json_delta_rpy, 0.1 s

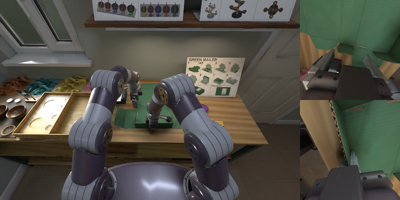R 398 -19 18, 2 1 -100, 100 0 2, 7. L 564 97 95, 11 1 -99, -99 1 -11, 94. Base. Head 0 50. Camera 17 0 748, 64 0 -76, 0 -100 0

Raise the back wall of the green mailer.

{"right": {"grip": 0.00}, "left": {"position": {"x": 2.6, "y": -0.1, "z": 0.1}}}
